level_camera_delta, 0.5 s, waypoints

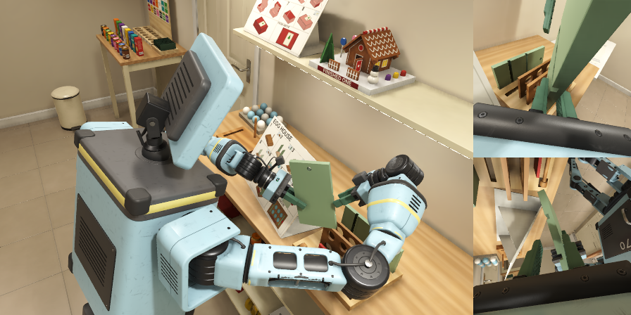R 320 720 798, -58 75 31, -55 -8 -83, 34. L 221 773 842, 84 34 -43, -46 1 -89, 14. Base. Camera 999, 1 58 81, 100 -1 0

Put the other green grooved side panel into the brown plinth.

R521523517472550527500 L459493493523534507486 B500500500
